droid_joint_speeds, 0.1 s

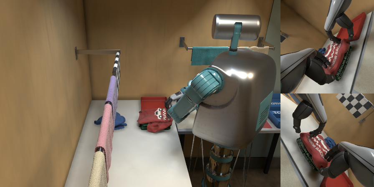R joints 19 32 -31 85 76 -42 -59, 475 -166 82, 23 20 -95, 47 83 29, 34, tips 15 23 124, 21 71 125, 4 71 125. L joints 38 -10 -91 73 -16 -100 95, 386 -66 84, 23 20 -95, -94 -21 -27, 33, tips 15 -23 124, 21 -70 125, 4 -71 125. Torso joints 417. Base. Camera -407 1159 986, 59 -67 -45, -75 -66 0

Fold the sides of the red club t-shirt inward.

[0.04, 0.04, -0.01, 0.12, -0.14, -0.08, 0.24, 0.65, 0.000, 0.000, 0.000, 0.000, 0.000, 0.000, 0.000, 0.000, 0.000, 0.02, 0.09, 0.10, 0.22, 0.10, -0.03, -0.07, 0.66, 0.000, 0.000, 0.000, 0.000, 0.000, 0.000, 0.000, 0.000, 0.000, 0.000, 0.000, 0.000, 0.00]
